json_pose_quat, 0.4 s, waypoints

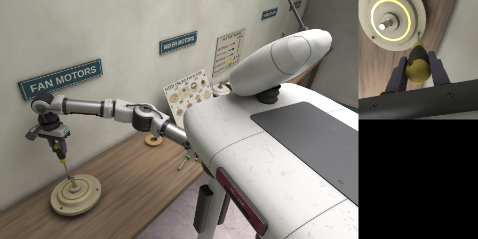R 664 532 230, 0 -2 -100, 62 78 -2, 33. Base. Camera -200 433 919, 73 -38 -57, -43 -90 5
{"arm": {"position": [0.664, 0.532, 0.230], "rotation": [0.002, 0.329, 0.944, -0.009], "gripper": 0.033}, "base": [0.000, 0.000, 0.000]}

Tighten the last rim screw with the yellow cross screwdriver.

{"arm": {"position": [0.664, 0.532, 0.228], "rotation": [0.001, -0.075, 0.997, -0.006], "gripper": 0.024}}
